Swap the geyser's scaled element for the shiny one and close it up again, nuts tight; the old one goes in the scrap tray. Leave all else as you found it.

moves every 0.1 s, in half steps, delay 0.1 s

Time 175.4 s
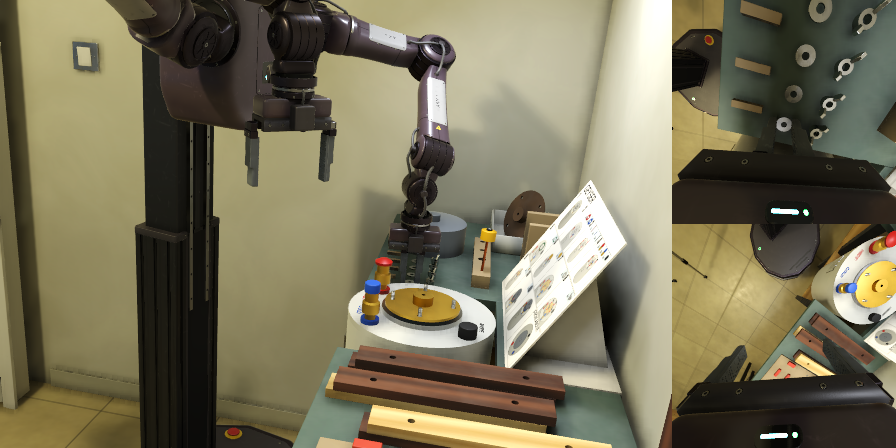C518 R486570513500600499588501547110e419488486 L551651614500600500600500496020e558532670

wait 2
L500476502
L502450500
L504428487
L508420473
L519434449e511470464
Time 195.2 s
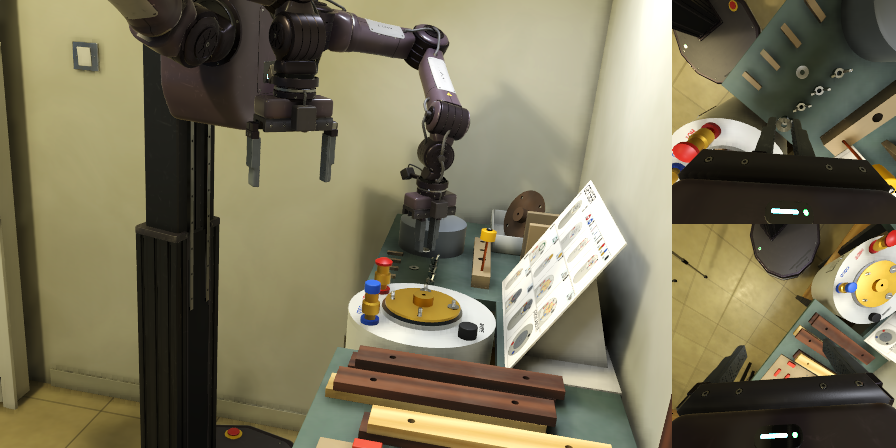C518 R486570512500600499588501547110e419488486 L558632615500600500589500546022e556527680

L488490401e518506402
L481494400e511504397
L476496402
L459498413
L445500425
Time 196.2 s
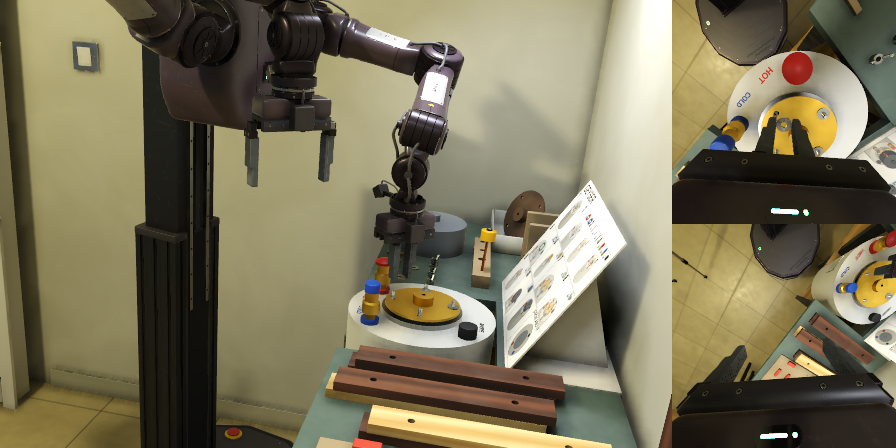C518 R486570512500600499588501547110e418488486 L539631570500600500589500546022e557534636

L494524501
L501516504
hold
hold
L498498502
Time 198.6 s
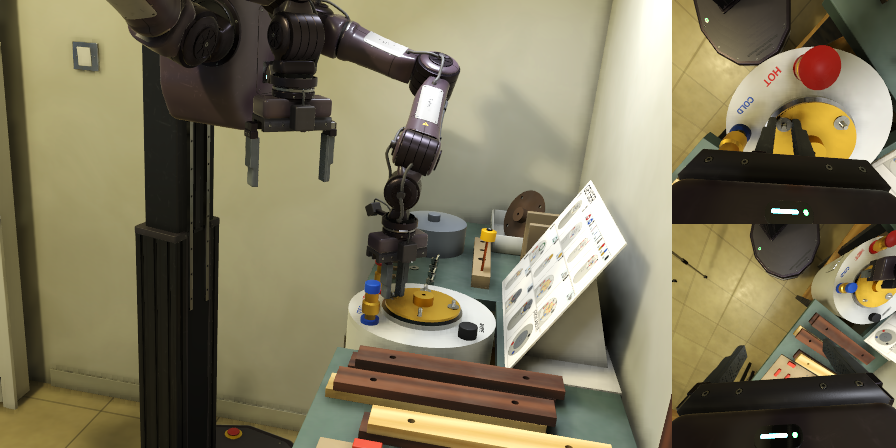C518 R486570512500600499588501547110e418488486 L537640569500600500589500546022e555539633

L500504502
hold
hold
hold
hold
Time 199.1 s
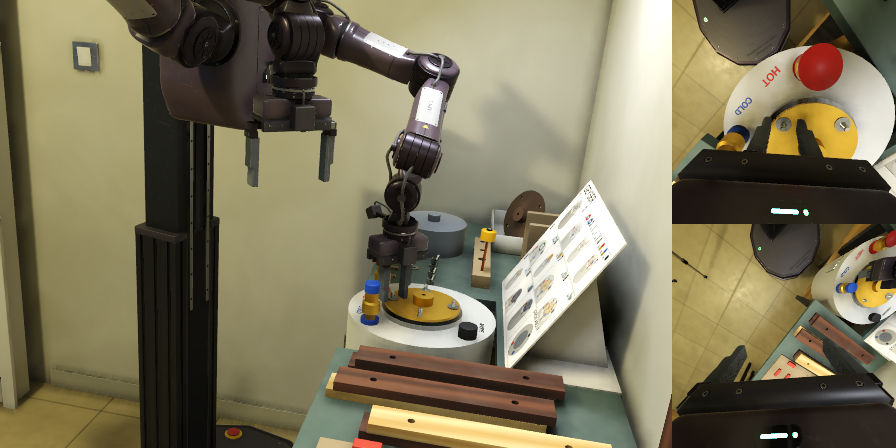C518 R486570512500600499588501547110e418488486 L537641569500600500589500546038e554539633

L498498502
L498490502
L498478502
L499472504
L503468506
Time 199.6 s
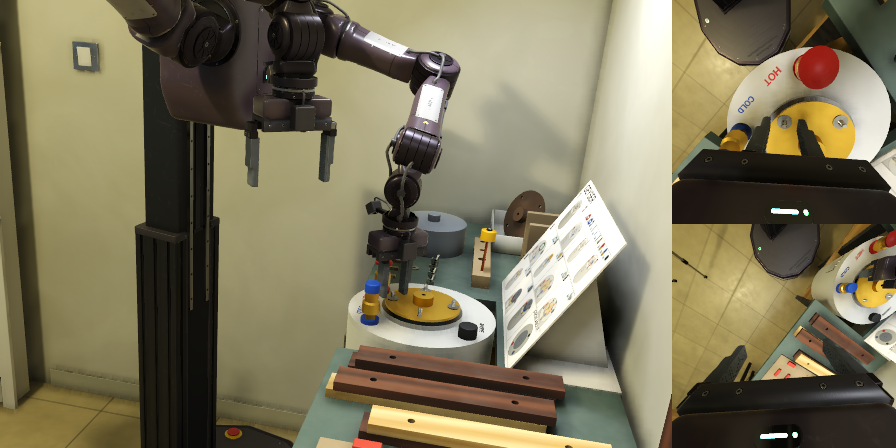C518 R486570512500600499588501547110e418488486 L537638569500600500589500546038e555538633

L516462512500506500500
L532460524500512500500
L555474545500516500500e519464548
L570490563500518500500
L562498580500518500500
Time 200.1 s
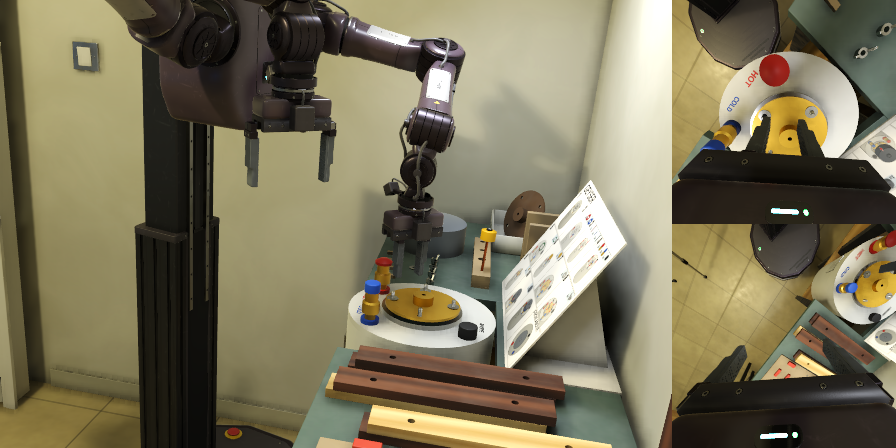C518 R486570512500600499588501547110e418488486 L546630576500600500593500538038e558532640

L546500594500518500500
L527500601500518500500
L511502603500518500500e495484594
L505506606500518500500e489482593
L503508607500518500500e481488592
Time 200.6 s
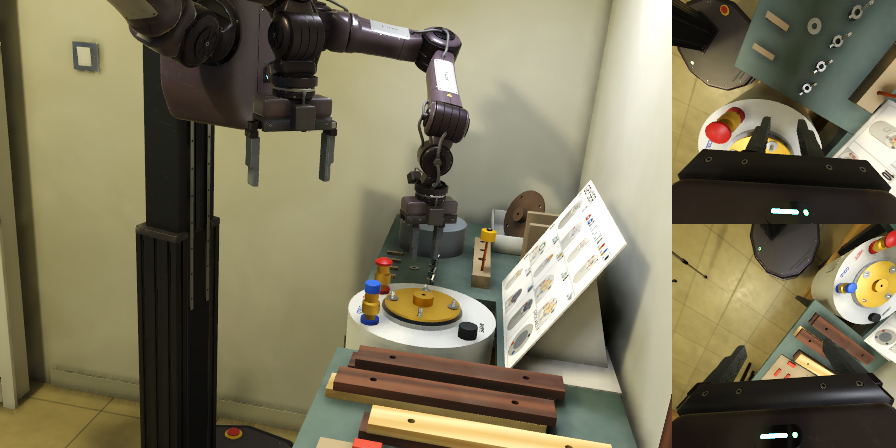C518 R486569513500600499588501547110e418488486 L555630602500600500598500521038e559527665

L503510605500518500500e474490589
L503510605500518500500e467490592
L503514605500518500500e461492582
L500522595500518500500
L498536559500516500500
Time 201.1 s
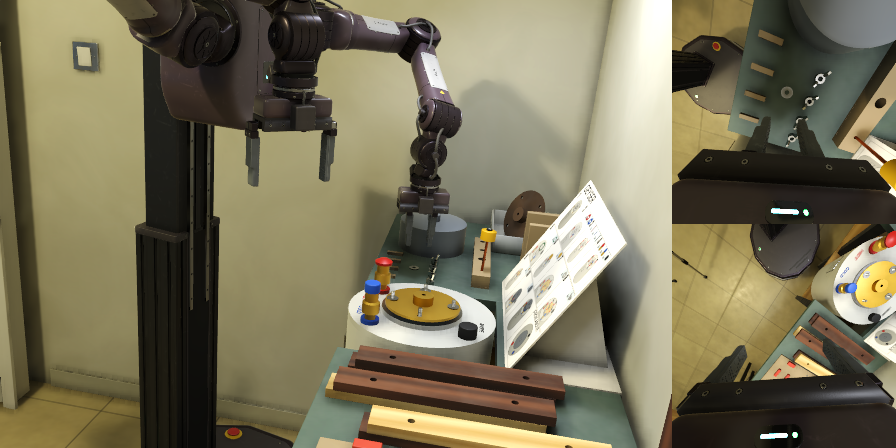C518 R486569513500600499588501547110e418488486 L556634631500600500600500503038e551524691

L499546522500512500500
L501532504
hold
hold
hold
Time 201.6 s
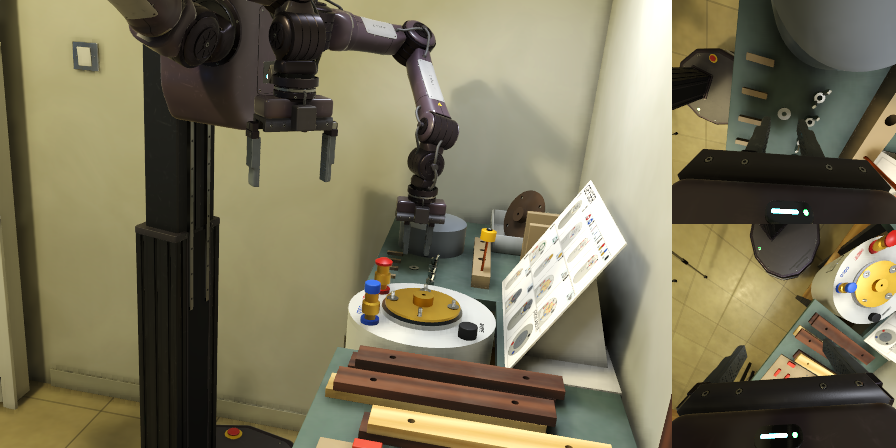C518 R486570512500600499588501547110e419488486 L556642636499600500600501496038e548526695

hold
hold
hold
hold
hold
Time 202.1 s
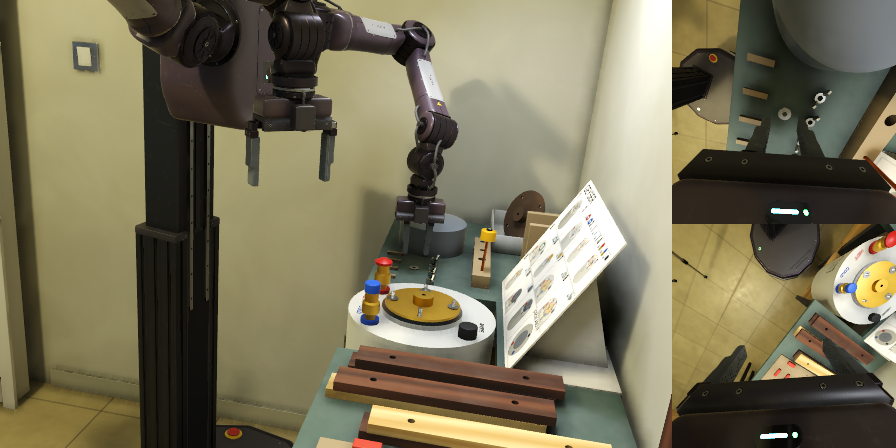C518 R486569513500600499588501547110e419488486 L556642637500600500600500496038e548526695

hold
L498518500
L498536502
L498538502
L498532500
L498522500
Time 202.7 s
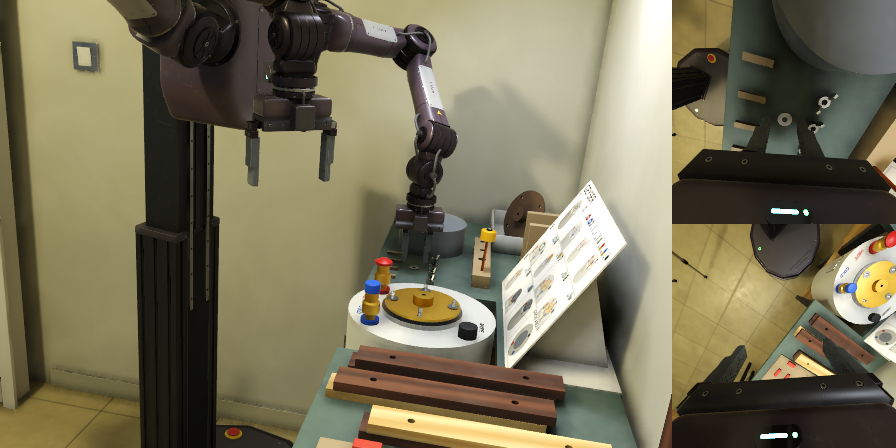C518 R486569513500600499588501547110e419488486 L556648637499600500600501496038e549529693

L498512500
L498504502
hold
hold
L498500502500500500462
